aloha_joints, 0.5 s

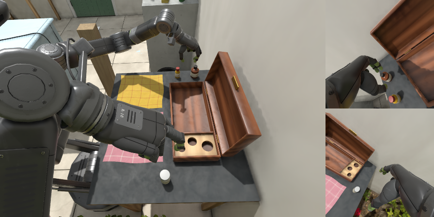R joints 112 41 -53 97 -104 114 -132, 478 -219 358, 0 0 -100, 100 0 0, 96, tips 15 -12 123, 24 105 124, 6 106 125, -10 40 66, -22 38 60. L joints 77 42 -42 82 49 -86 22, 639 322 149, 5 5 -100, -100 0 -5, 45, tips 15 -16 124, 24 -76 126, 6 -76 125, -10 -40 66, -22 -39 60. Torso joints 230. Base. Camera 518 -359 670, -2 59 -81, 100 -1 -4
[1.346, 0.732, -0.733, 1.428, 0.849, -1.502, 0.379, 0.46, 0.015, -0.016, 0.124, 0.024, -0.076, 0.126, 0.006, -0.076, 0.125, -0.010, -0.040, 0.066, -0.022, -0.039, 0.060, 1.948, 0.720, -0.917, 1.696, -1.816, 1.991, -2.309, 1.00, 0.015, -0.012, 0.123, 0.024, 0.105, 0.124, 0.006, 0.106, 0.125, -0.010, 0.040, 0.066, -0.022, 0.038, 0.060, 0.230, 0.000, 0.000, 0.000]

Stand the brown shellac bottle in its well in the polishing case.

[1.341, 0.680, -0.743, 1.178, 0.809, -1.323, 0.233, 0.43, 0.015, -0.018, 0.124, 0.024, -0.075, 0.126, 0.006, -0.075, 0.125, -0.010, -0.040, 0.066, -0.021, -0.039, 0.060, 1.948, 0.720, -0.917, 1.698, -1.815, 1.992, -2.308, 1.00, 0.015, -0.012, 0.123, 0.024, 0.106, 0.124, 0.005, 0.106, 0.125, -0.010, 0.041, 0.066, -0.021, 0.038, 0.060, 0.230, 0.000, 0.000, 0.000]
